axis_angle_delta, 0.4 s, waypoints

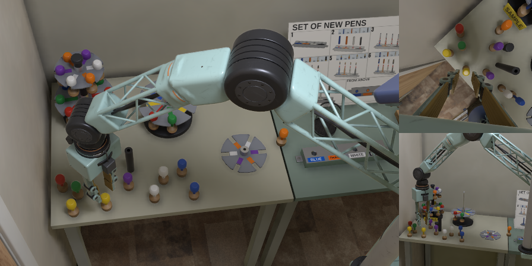R 355 862 898, 0 0 -100, 66 -75 0, 41. Camera -424 761 2296, 55 -12 -82, -15 -99 5

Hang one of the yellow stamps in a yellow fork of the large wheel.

position: 0.2 0.0 -3.9; rotation: 0.84 0.46 -0.29 0.4
